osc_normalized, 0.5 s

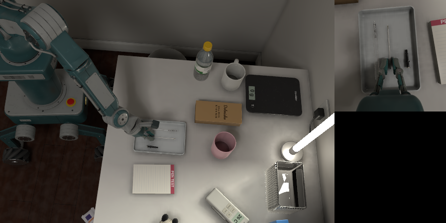R 517 -355 19, 57 -8 -82, -13 -99 0, 10. Base. Camera 526 -779 1239, 4 39 -92, 100 -4 3

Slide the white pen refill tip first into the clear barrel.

[0.000, 0.000, -0.040, 0.000, 0.000, 0.000, 0.72, 0.000, 0.000, 0.000]
